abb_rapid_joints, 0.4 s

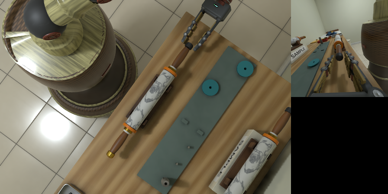R joints -53 55 23 72 -35 103 -6, 422 258 64, -3 -98 -21, -98 7 -19, 37. Torso joints 245. Base. Camera 467 -99 1352, -6 7 -100, 83 56 -1
MoveAbsJ [-52.9,54.9,22.7,71.8,-35.4,102.6,-6.2], vmax, fine, tool0;
g_MoveTo 37.0;
Set_torso [244.8];
Set_base [0.0,0.0,0.0];

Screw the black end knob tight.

MoveAbsJ [-52.7,56.6,19.8,73.3,-35.3,102.8,-57.5], vmax, fine, tool0;
